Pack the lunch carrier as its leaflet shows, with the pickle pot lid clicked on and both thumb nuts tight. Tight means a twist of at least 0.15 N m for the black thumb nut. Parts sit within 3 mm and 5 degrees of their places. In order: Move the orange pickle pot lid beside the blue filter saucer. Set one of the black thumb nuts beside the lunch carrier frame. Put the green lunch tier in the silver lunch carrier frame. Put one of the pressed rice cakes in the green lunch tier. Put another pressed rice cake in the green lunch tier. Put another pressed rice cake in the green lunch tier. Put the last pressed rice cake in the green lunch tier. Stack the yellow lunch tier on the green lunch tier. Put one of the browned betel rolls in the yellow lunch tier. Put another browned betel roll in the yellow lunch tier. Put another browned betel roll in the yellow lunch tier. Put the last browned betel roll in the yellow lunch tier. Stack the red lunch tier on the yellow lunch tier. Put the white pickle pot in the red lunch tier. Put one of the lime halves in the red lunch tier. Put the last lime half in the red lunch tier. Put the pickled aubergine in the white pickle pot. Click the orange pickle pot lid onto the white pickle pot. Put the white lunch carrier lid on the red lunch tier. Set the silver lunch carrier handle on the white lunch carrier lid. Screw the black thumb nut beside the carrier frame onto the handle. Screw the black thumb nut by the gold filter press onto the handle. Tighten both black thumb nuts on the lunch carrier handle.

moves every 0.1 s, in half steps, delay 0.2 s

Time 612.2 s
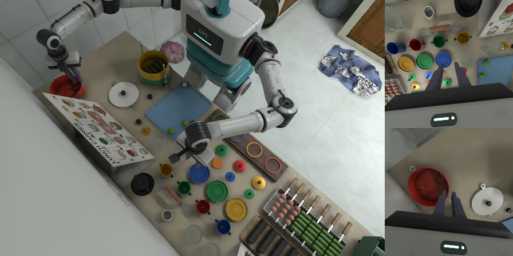C565 R372740419501600500599499515017e417674478 L508718315500600500427500569036e577665342

hold
hold
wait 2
R500520500
R500540500
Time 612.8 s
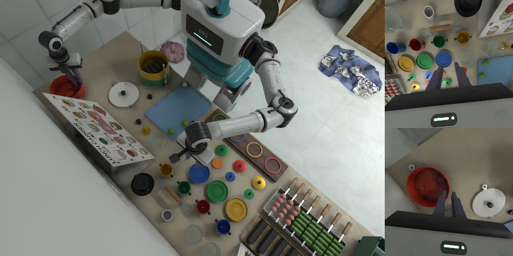C565 R371740418500600500599500516017e417674478 L508718315500600500427500569036e577665342

R500548500
R499544503
R498534501
R500526500
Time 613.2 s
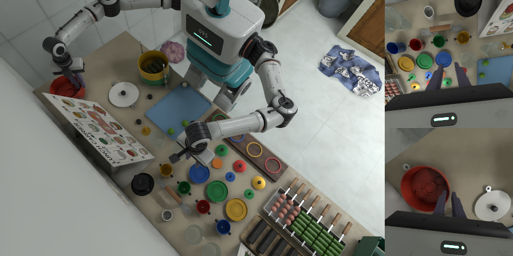C565 R371749419500600500599500516017e416679479 L508718315500600500427500569036e577665342

hold
R500504500
hold
R500500500500500500483
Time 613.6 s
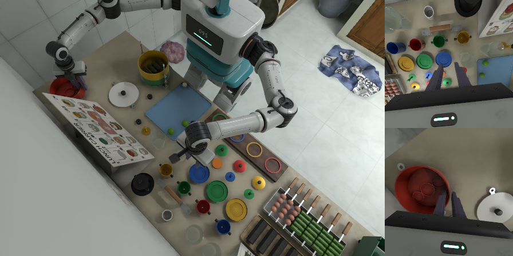C565 R371753418500600500599500516017e416680479 L508718315500600500427500569036e577665342

hold
hold
hold
hold
hold
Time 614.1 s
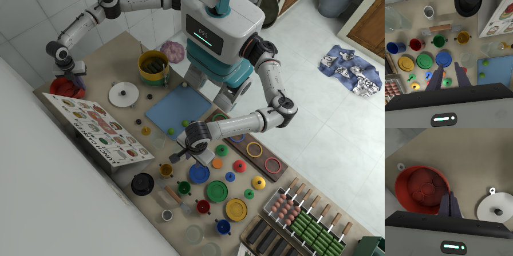C565 R371753418500600500599500516003e416680479 L508718315500600500427500569036e577665342

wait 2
R501472502
R503440501500502500500
R510412501498504501500e502456513
R524400503498504501500e501446523
R537398509501504502500e502450532
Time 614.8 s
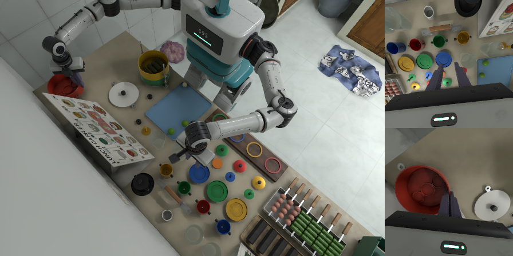C565 R372742419500600500599500514003e416675480 L508718315500600500427500569036e577665342

R551404512500506500500e500452533
R565416515
R575426520502504499500
R585438520502506499500
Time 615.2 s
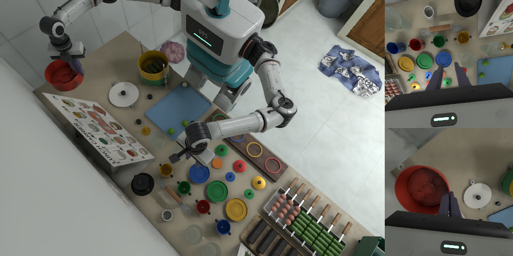C565 R383721421499600499599501510003e416664488 L508718315500600500427500569036e577665343

R593446520
R596454523499504498500e505476540
R600462525501506497500e507476536
R603470526502506499500e506482527
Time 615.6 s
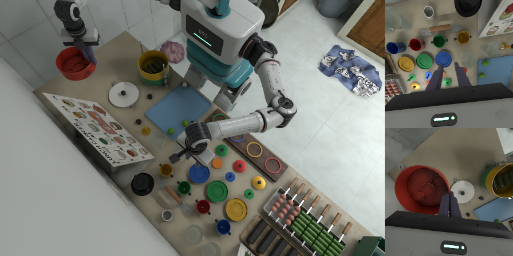C565 R403708426499600500600501507003e417659498 L508718315500600500427500569036e577665343

R604474523e505486523
R606478523501504497500e508482519
R607484525501506497500
R606488523
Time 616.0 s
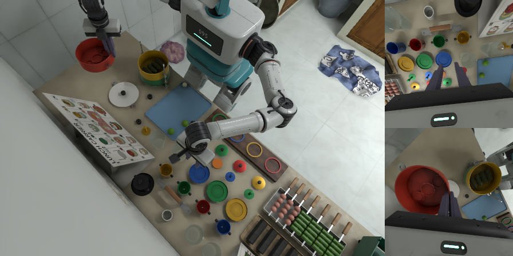C565 R426703432499600500600501503003e419655504 L508718315500600500427500569036e577665343

R606490523500504500500
R607492525499506498500
R607494525501504497500e514470493
R607498525501504497500e519462485
